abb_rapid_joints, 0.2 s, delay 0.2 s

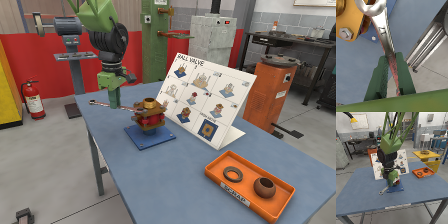R joints -7 31 116 0 33 81, 741 90 132, 0 0 -100, -96 -28 0, 17. Torso joints 588. Base. Camera 291 -389 466, 76 44 -48, 52 -85 5
MoveAbsJ [-7.5,31.2,115.7,0.3,33.1,80.8], vmax, fine, tool0;
g_MoveTo 16.8;
Set_torso [587.8];
Set_base [0.0,0.0,0.0];

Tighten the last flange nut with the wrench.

MoveAbsJ [-7.8,28.7,113.8,0.3,37.6,81.3], vmax, fine, tool0;
g_MoveTo 0.0;
